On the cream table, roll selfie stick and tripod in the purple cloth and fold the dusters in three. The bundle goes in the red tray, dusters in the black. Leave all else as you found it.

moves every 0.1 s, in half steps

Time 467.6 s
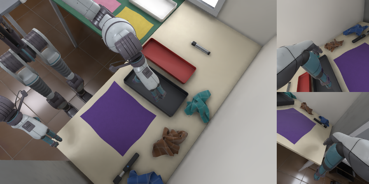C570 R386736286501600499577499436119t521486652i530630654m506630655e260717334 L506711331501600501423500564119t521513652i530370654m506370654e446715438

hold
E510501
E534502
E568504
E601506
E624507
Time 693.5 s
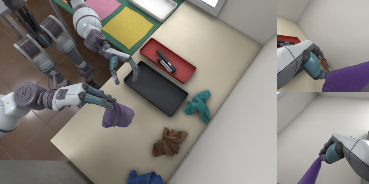C570 R472649297587546485546411492000t519550653i531562655m506562654e306666263 L481709342517526405402500482060t521482653i530402655m505402654e399724490

hold
hold
hold
R500500500500504500500
R503500501501508502500 L501500502500502500500i500501500m500501500
R505500502501514502500 L503500503500508500500
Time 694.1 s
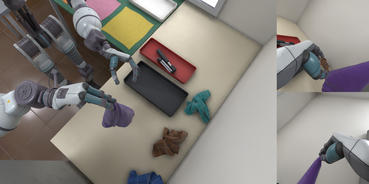C570 R472649296587547482546412490000t519550653i531562655m506562654e307667263 L480709343516526405401500483060t521482653i530402655m505402654e399724491

R508498504499522503500 L506498504500512500500t500499500i500502500m500502500
R512498504498528501500 L508500506500514500500
R512498504500532500500 L509500507500516500500t500498500
R512498504501534502500 L509502507500516500500t500496500i500502500
R512498504501534502500e579552521 L509500507500516500500t500499500m500501500
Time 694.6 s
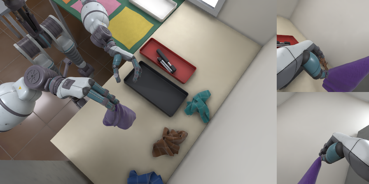C570 R474648296580548464543412480000t519550653i531562655m506562654e320677267 L482709344505526404400500495056t521480653i530404655m506404654e413720500

R514498504501534502500 L508500506500516500500t500498500
R513498502501534502500 L508500506500518500500t501494500i500504500m500503500
R514498504499534503500 L509500507500518500500t500499500i500501500m501500500
R514496504499536503500 L509500507500518500500t500496500i500503500m500502500
R514498504501536502500e595542541 L508500506500516500500t500502500i500499500m500501500
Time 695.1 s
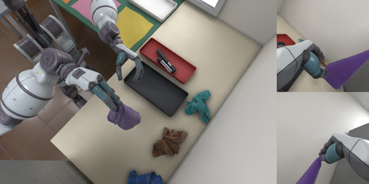C570 R476648296564549441536413466000t519550653i531562655m506562654e341689275 L483709345490526404401500511049t522476653i529408655m506406654e430712509

R513498502501534502500 L506500506500512500500t500501500
R513498502498534501500 L504500505500510500500
R513496502498536501500
R513496502500536500500e589520543
R515498501500534500500e585514542
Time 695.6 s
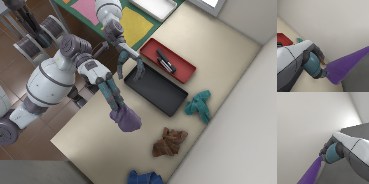C570 R479647296545550426525413457000t520550653i531562655m506562654e362697285 L484709346484526405401500516050t521477653i529406655m506406654e437707512

R515498501500534500500e578524557
R515498501498534501500e573536576
R515496501498534501500e569538586
R515498501498534501500e565532583
R515496499500534500500e566514566
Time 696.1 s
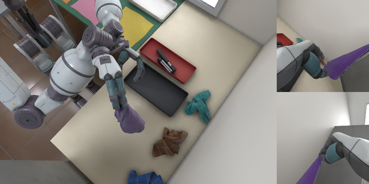C570 R481646295522550416512413452000t520550653i531562655m506562654e380704302 L484709346484526405401500516050t521477653i529406655m506406654e438707512

R515500499500534500500e562500550
R512498498500532500500e556500550
R513498500500526500500e545508561
R509500501500518500500e530514555
R504498501498512501500e518512540
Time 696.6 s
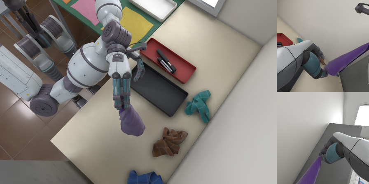C570 R483646295502550414500414450000t520550653i531562655m506561654e392706316 L484709346484526405401500516050t521477653i529406655m506406654e437707512

hold
hold
hold
hold
hold
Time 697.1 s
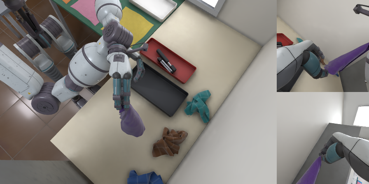C570 R483646295501550413500413450000t520550653i531562655m506561654e393707319 L484709346484526405401500516050t521477653i529406655m506406654e438707512

R503502501 L501502502
hold
hold
hold
hold
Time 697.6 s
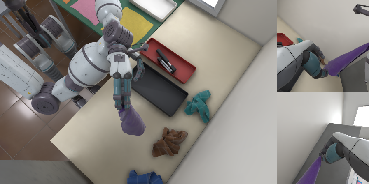C570 R483646295501550413500413450000t520550653i531562655m506561654e393707319 L484709346484526405401500516050t521477653i529406655m506406654e437707512

hold
hold
hold
hold
hold
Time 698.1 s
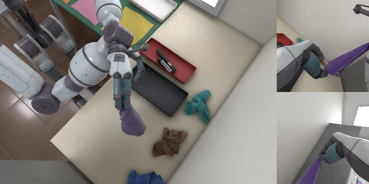C570 R483646295501550413500413450000t520550653i531562655m506561654e393707319 L484709346484526405401500516050t521477653i529406655m506406654e437707512

hold
hold
hold
hold
hold
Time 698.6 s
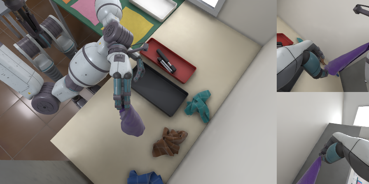C570 R483646295501550413500413450000t520550653i531562655m506561654e393707319 L484709346484526405401500516050t521477653i529406655m506406654e437707512

hold
hold
hold
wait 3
Re501494491
Re503478467
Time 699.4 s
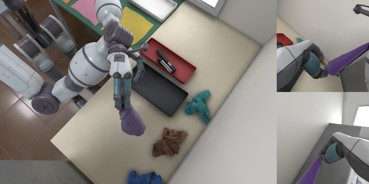C570 R483646295501550413500413450000t520550653i531562655m506562654e393706318 L484709346484526405401500516050t521477653i529406655m506406654e437707512

R499498498e506464445
Re507458436
Re506462445
hold
hold
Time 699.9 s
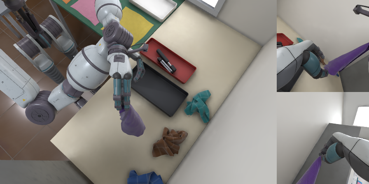C570 R483646294501549413500413451000t520550653i531562655m506562654e394698306 L484709346484526405401500516050t521477653i529406655m506406654e437707512

hold
hold
hold
hold
hold
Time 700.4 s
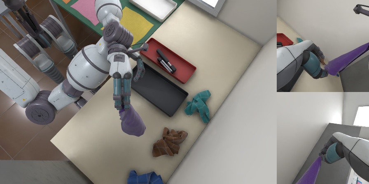C570 R483646295501550413500413450000t520550653i531562655m506562654e394698306 L484709346484526405401500516050t521477653i529406655m506406654e437707512

hold
hold
hold
hold
R500500500504496501500
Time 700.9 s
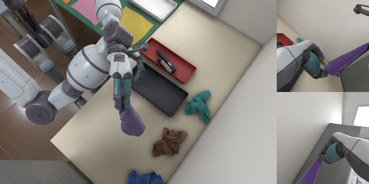C570 R483646295501550413500413450000t520550653i531562655m506562654e394698306 L484709346484526405401500516050t521477653i529406655m506406654e437707512

R500500500510492503500e494512513
R497498499515486505500
R496496499517482507500
R495498498519478506500
R497498497520478508500
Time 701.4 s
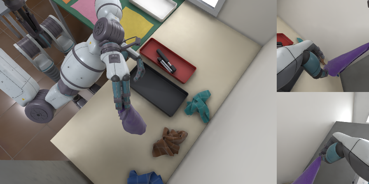C570 R483646295510561422513421440000t519550653i531562655m506562654e392701308 L484709346484526405401500516050t521477653i529406655m506406654e437707512

R499498496520478508500
R499498498520478508500
R499498496521480505500
R497498497521480505500
R497498497520478508500
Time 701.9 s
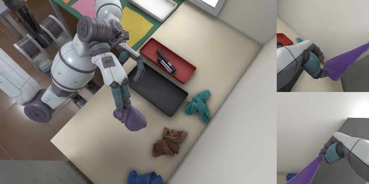C570 R483647294518574435527433431000t519551653i531562655m506562655e391702309 L484709346484526405401500516050t521477653i529406655m506406654e437707512

R497498497520478508500
R499498496520480508500
R499498496521480505500e504498499
R501498496522478507500
R499498496522478507500
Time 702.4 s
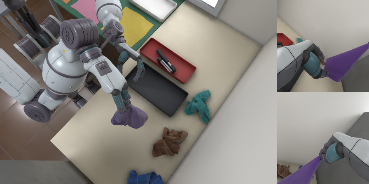C570 R483647294524586455547449428000t519551653i531562655m506562655e391703309 L484709346484526405401500516050t521477653i529406655m506406654e437707512

R499498496520478508500
R499500496519480506500
R501500496517484505500
R499498498512488504500
hold
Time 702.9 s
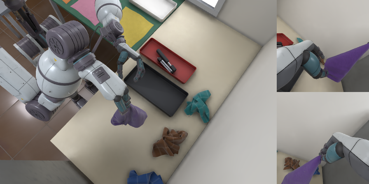C570 R483647294524592471560462429000t519551653i531562655m506562655e393702310 L484709346484526405401500516050t521477653i529406655m506406654e437707512

hold
hold
hold
R502500499500498500500
hold
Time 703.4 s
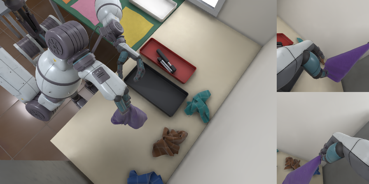C570 R483647294525592471560462430000t519551653i531562655m506562655e393702310 L484709346484526405401500516050t521477653i529406655m506406654e437707512

hold
hold
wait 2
R498494501499500498500 L501508497498500501500
R498488501497498497500 L500518494498496501500e480514490
R498478501496496495500 L499530490496494499500e452528479
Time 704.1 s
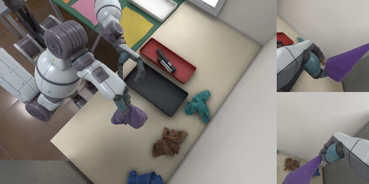C570 R483646294526592470560461430000t519551653i531562655m506562655e393702310 L484711346485525404401500516050t521477653i529406655m506406654e436708512

R498472501494496494500 L498536488494490500500e429540468
R498468501494496494500 L500540487492490501500e418544461
R498470501494496494500 L498542488494490502500
R500466500493494492500e500488483 L502538487494490500500
R500468500491494493500e489480464 L499540485494488500500
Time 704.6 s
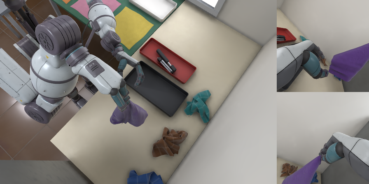C570 R483638294532588466560453435000t519551653i531562655m506562655e394700307 L484720343492519402400500508050t521477653i529406655m506406654e418718503

R497470499492494494500e481470447 L497544486492488501500
R496470499494496494500e481466441 L497540486492490501500
R497474499495496493500e482468449 L500532487494492500500
R500484500e487478462 L502526493496494501500
R503490501499498498500e493488481 L501512497498496501500
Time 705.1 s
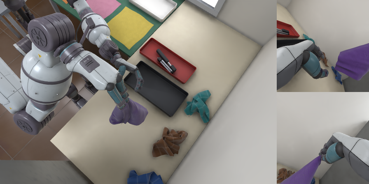C570 R483631294538585463560447440000t519551653i531562655m506562655e389693295 L484729339500513401400500500050t521477653i529406655m506406654e399724491

L502502499
R501502502
hold
hold
hold
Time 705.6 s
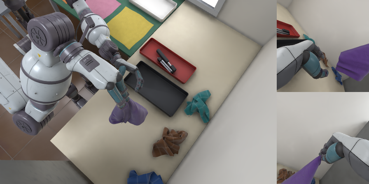C570 R483631294538585463560447440000t519551653i531562655m506562655e389692294 L485729339501513401400500500050t521477653i529406655m506406654e398724490

hold
hold
hold
hold
hold
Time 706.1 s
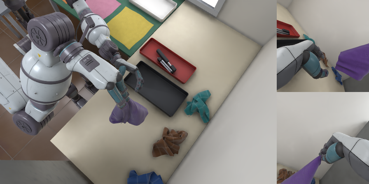C570 R483631294538585463560447440000t519551653i531562655m506562655e389692294 L485729339501513401400500499050t521477653i529406655m506406654e398724490

hold
hold
hold
hold
hold
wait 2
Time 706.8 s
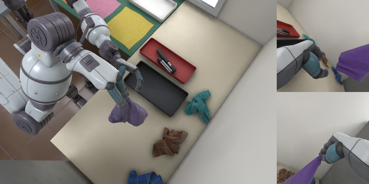C570 R483631294538585463560447440000t519551653i531562655m506562655e389692294 L485729339501513401400500499050t521477653i529406655m506406654e398724490

L506500494500506500500
L512498487500514500500
L525496481498524501500
L530498477498532501500
L533496473498536501500
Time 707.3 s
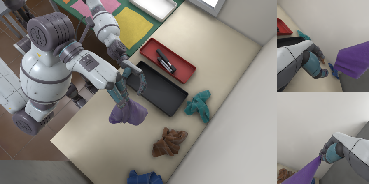C570 R483631294538585463560447440000t519551653i531562655m506562655e389692294 L488728335483512402401500517050t521477653i529406655m506407654e420721495

L532496472500536500500
L530496472501536502500
L532494472500536500500
L532494472500536500500
L532496472500536500500
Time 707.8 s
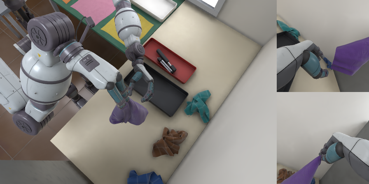C570 R483631294538585463560447440000t519551653i531562655m506562655e389692294 L494727329458511410410500543050t521477653i529406655m506407654e461706496

L532496472499536503500
L532496472499536503500
L532496470500534500500e598438442
L532496470500534500500e585446434
L529496468500536500500e574452427
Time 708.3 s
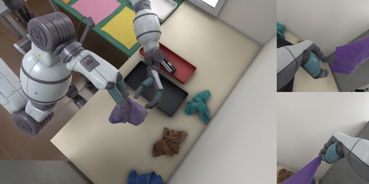C570 R483631294538585463560447440000t519551653i531562655m506562655e389692294 L502726321431509428428500569050t521477653i529406655m506407654e487690483

L531494468500536500500e565458420
L530494466499536498500
L529496467500534500500
L525496474500528500500
L517496481502520499500
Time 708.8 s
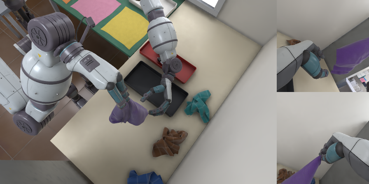C570 R483631294538585463560447440000t519551653i531562655m506562655e389692294 L508725315415508448448500586050t521477653i529406655m506407654e500683462

L507498491
L503498497499504498500
hold
hold
hold
hold
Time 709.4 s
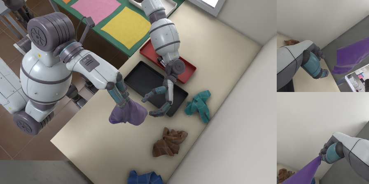C570 R483631294538585463560447440000t519551653i531562655m506562655e389692294 L509725314412509453453501588050t521477653i529406655m506407654e501682458

hold
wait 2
L491498499500502500500
L482496496500506500500t500499500i500502500m500501500
L472494493500510500500t500497500
L466494493500512500500t500499500
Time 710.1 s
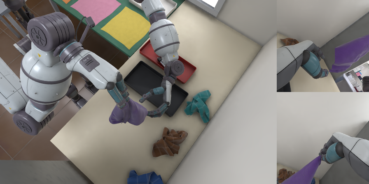C570 R483631294538585463560447440000t519551653i531562655m506562655e389692294 L505724314410509457457501590048t521476653i529408655m506407654e501681457

L461492492500512500500t500498500i500502500
L461490492500512500500t500494499i500504499m500502500
L461492492500512500500t500500499i501500500m500499500
L463498492500510500500t500497500i500502500m500501500
L467502490t500502500i500500501m500501500
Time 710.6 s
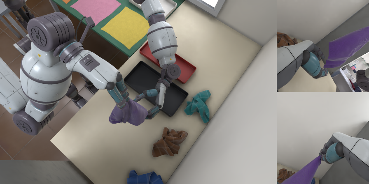C570 R483631294538585463560447440000t519551653i531562655m506562655e389692294 L495722312407509465465501594043t522473653i530410654m506408654e502681454

L471500489t500499500i500501500m500501500
L471502489t500494499i500504499m500503499
L471502489t500499500i500501500m500502500
L471504489t500499500i500502500m500501500
L473502488t500502501i500500501m500500501
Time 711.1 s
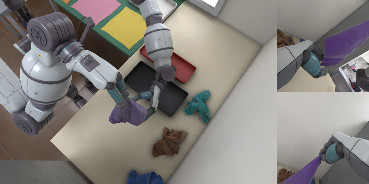C570 R483631294538585463560447440000t519551653i531562655m506562655e389692294 L488723309407509465465501594039t522471653i530413654m506411654e501682454

L476502492t500502500m500499500
L483502495t500496500i500503500m500502500
L492502496t500499500i500500499m500501500
L497500499t500499500i500501499
Lt500502500i500499500m500502500
Lt500500501i500501500m500501500
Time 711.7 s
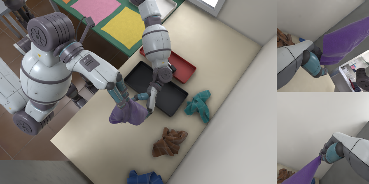C570 R483631294538585463560447440000t519551653i531562655m506562655e389692294 L485723308407509465465501594037t522470653i530414654m506411654e500683454

Lt500498500i500502500m500504500
Lt500496500m500501500
Lt500499500i500500501
Lt500498500i500502500m500503500
Lt500499500i500501500m500501500
Lt500493499i500504499m500502500
Lt500498500i500502500m500502500
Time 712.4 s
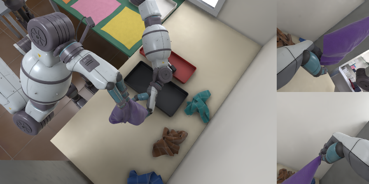C570 R483631294538585463560447440000t519551653i531562655m506562655e389692294 L485723308407509465465501594031t522467653i530417654m506416654e500683454

Lt500498500m500501500
Lt500493498i500505499m500503499
Lt500499500i500502500m500502500
Lt500502500i500499500m500499500
Lt500499500i500501500m500501500
Lt500502501i500500501
Li500499500m500499500
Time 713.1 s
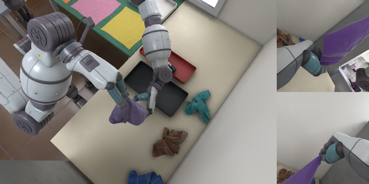C570 R483631294538585463560447440000t519551653i531562655m506562655e389692294 L485723308407509465465501594022t522462652i530421654m506418654e500683454

Lt500495499i500503499m500502500
Lt500499500i500501500m500500501
Li500499500m500499500
Lt500495499i500502500m500501500
Lt500501500i500501500
Lt500501500i500499500m500501500
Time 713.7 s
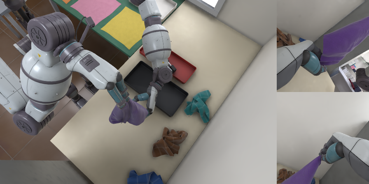C570 R483631294538585463560447440000t519551653i531562655m506562655e389692294 L485723308407509465465501594018t522460652i530423654m506420654e500683454

Lt500496499i500503499m500502499
Lt500499500i500502500m500502500
Lt500499501m500504501
Lt500504501i500498501m500500501
Lt500495499i500502499m500501499
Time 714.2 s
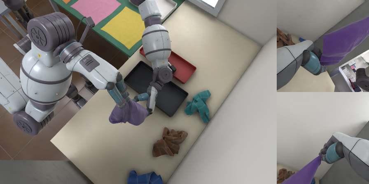C570 R483631294538585463560447440000t519551653i531562655m506562655e389692294 L485723308407509465465501594016t521460653i530424654m506423655e500683454

Lt500499500i500500501m500502499
Lt500497500i500503500m500505500
Li500503501m500504501
Lt500499500i500502499m500499500
Lt501493498i500505498m500501499
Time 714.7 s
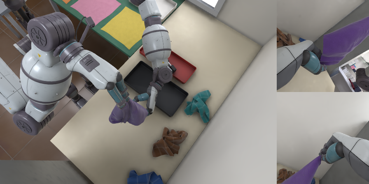C570 R483631294538585463560447440000t519551653i531562655m506562655e389692294 L485723308407509465465501594010t522457653i530427655m506426654e500683454

Lt500501500i500501500m500501500
Lt500496499i500504500m500503500
Lt500492498i500506499m500504499
Lt499503501i500499500m500501500
Lt499502502i500499501m500502501
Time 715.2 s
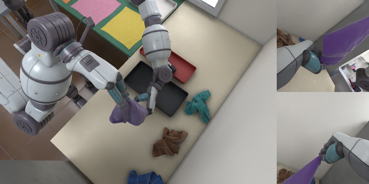C570 R483631294538585463560447440000t519551653i531562655m506562655e389692294 L485723308407509465465501594003t522453652i530431654m506429654e500683454

Lt500501500i500501500m500500501
Lt501490497i500508498m500503499
Lt501488496i500509497m500504498
Lt500501501i500500501m500503500
Lt500505502i500497501m500503501
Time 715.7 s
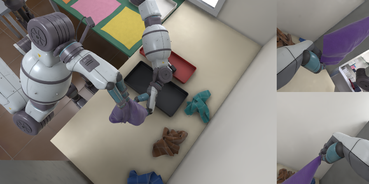C570 R483631294538585463560447440000t519551653i531562655m506562655e389692294 L485723308407509465465501594000t521451652i530433654m506433654e500683454

Lm500503501
Lm500504500
Lm500505500
Lt501494498i500504499m500501499
Lt501487496i500508497m500502498
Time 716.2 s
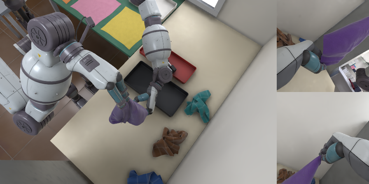C570 R483631294538585463560447440000t519551653i531562655m506562655e389692294 L485723308407509465465501594000t522452653i530432654m506438654e500683454

Lt502481494i500512496m500503498
hold
hold
hold
Lt502485495i499510496m501504498
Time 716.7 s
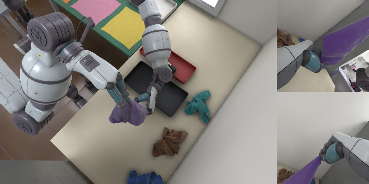C570 R483631294538585463560447440000t519551653i531562655m506562655e389692294 L485723308407509465465501594000t521449652i531433654m506438654e500683454

hold
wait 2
R495506498 L505492507499494498500
R488512496501498497500 L509484514501490496500
R480522492 L517472524499482492500
R475526490503496497500 L520464531497478491500
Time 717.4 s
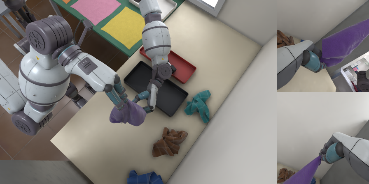C570 R481633293539585464560447440000t519551653i531562655m506562655e386695294 L487720310409511459459502591000t521449652i531433654m507438654e501681460

R472530487503496497500 L521462535497476491500
R473530488505496496500 L521462535497476491500
R472530487503498497500 L522462532496476489500
R474532486503498497500 L522464532496474489500
R474532488503498497500 L522464532497474491500
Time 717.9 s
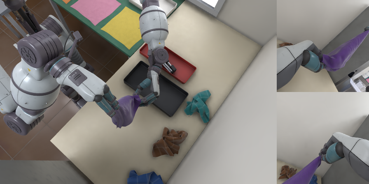C570 R474641290543584468560447441000t519551653i531562655m506562655e373702295 L493711318422518441441509580000t521449652i531433654m507438654e499678478

R473530488505496496500 L522462532497476491500
R473532488503496497500 L522462532496476489500i498511496
R472532487503496497500e438522505 L521462531496476489500
R474532486503498497500e436520506 L520464533497476491500i499511496
R474530486505498496500e439518507 L520462531495476491500
